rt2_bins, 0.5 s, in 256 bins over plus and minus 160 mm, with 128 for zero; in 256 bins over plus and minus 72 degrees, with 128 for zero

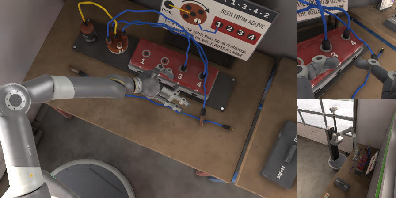R 748 -56 143, 67 -58 -46, -57 -80 18, 31, tips 0 -28 158, 30 123 158, 0 26 160, -30 119 162. Base. Camera 360 -190 1507, 19 13 -97, 58 -81 0

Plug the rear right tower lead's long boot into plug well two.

0 113 100 133 135 150 152 203 128 128 128 128 128 128 128 128 128 128 127 129 128 128 128
